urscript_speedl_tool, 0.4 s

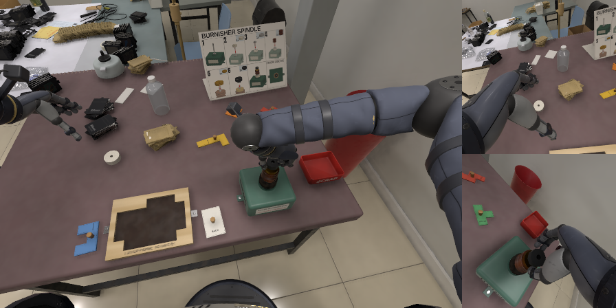R 120 509 350, -1 100 1, 89 0 45, 41, tips 15 19 124, 24 75 125, 6 75 126, -10 40 66, -21 39 59. L -407 403 407, 39 91 17, 41 0 -91, 96, tips 15 12 123, 21 -106 124, 4 -106 125, -13 -107 122, -28 -104 102. Base. Head 2 53. Camera 711, 0 80 60, 100 0 0

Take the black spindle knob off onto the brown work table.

speedl(in_tool([0.000, 0.000, -0.001, 0.00, 0.00, 0.07]), a=5) # right
rq_move(209) # right
set_thumb([-0.001, 0.009, -0.001]) # right
set_index([-0.001, -0.011, 0.000]) # right
set_middle([0.000, -0.014, 0.000]) # right
set_ring([0.000, 0.000, 0.000]) # right
set_little([0.000, 0.000, 0.000]) # right
speedl(in_tool([0.000, 0.000, 0.000, 0.00, 0.00, 0.00]), a=5) # left
rq_move(0) # left
set_thumb([0.000, 0.000, 0.000]) # left
set_index([0.000, 0.000, 0.000]) # left
set_middle([0.000, 0.000, 0.000]) # left
set_ring([0.000, 0.000, 0.000]) # left
set_little([0.000, 0.000, 0.000]) # left
set_base([0.000, 0.000, 0.000])
set_head([0.00, 0.00])
